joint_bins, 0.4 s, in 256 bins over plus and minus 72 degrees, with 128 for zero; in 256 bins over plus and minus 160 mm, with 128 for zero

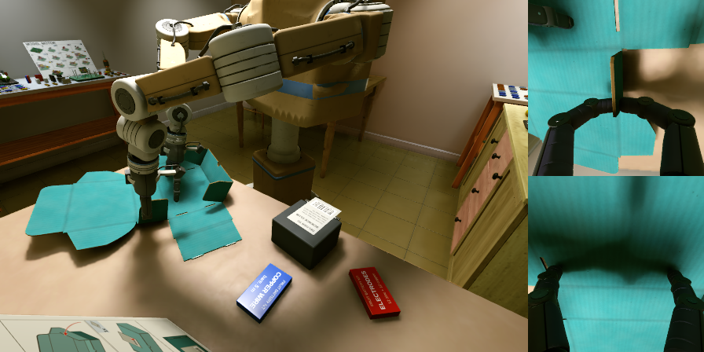R joints 85 -13 -117 70 -63 -11 86, 415 -17 16, 25 0 -97, 3 100 0, 126, tips 0 -76 146, 0 74 147. L joints 85 15 -106 67 -54 2 51, 504 123 54, 17 -25 -95, 8 97 -24, 0, tips 0 10 130, 0 -4 130. Torso joints 547. Base. Camera 485 678 465, -43 -72 -54, -87 50 2

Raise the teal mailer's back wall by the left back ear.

128 128 128 127 128 128 128 238 128 128 128 128 128 128 129 136 132 159 121 109 146 1 128 128 128 128 128 128 128 128 128 128
